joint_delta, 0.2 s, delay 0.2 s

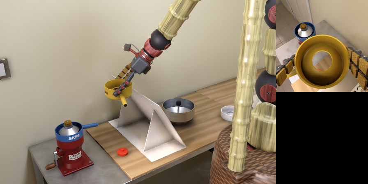R joints -19 3 37 103 83 26 64, 572 315 1108, 33 57 -75, 87 -49 0, 115. Torso joints 323. Camera -569 737 1656, 82 -37 -43, -43 -90 -3

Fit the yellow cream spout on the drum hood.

R411634472379468522522492
